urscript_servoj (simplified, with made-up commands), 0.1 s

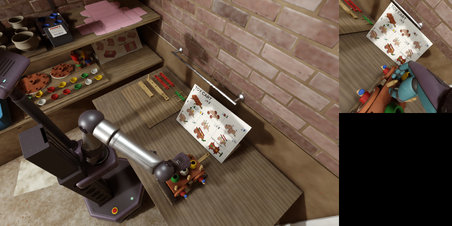R joints 53 22 -13 84 46 70 -89, 393 -375 968, 3 1 -100, 98 19 3, 27, tips 15 26 124, 23 67 125, 6 68 125, -10 41 62, -22 40 55. Torso joints 524. Base. Camera 169 -610 1865, 34 48 -81, 81 -58 -1
servoj([0.9232, 0.3845, -0.2206, 1.4635, 0.7963, 1.2226, -1.5619])
rq_move(184)
set_thumb([0.015, 0.026, 0.124])
set_index([0.023, 0.067, 0.125])
set_middle([0.006, 0.068, 0.125])
set_ring([-0.010, 0.041, 0.062])
set_little([-0.022, 0.040, 0.055])
set_torso([0.524])
set_base([0.000, 0.000, 0.0000])

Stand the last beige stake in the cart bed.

servoj([0.9231, 0.3803, -0.2222, 1.4505, 0.7916, 1.2357, -1.5502])
set_middle([0.006, 0.069, 0.125])
set_ring([-0.010, 0.041, 0.064])
set_little([-0.022, 0.040, 0.057])
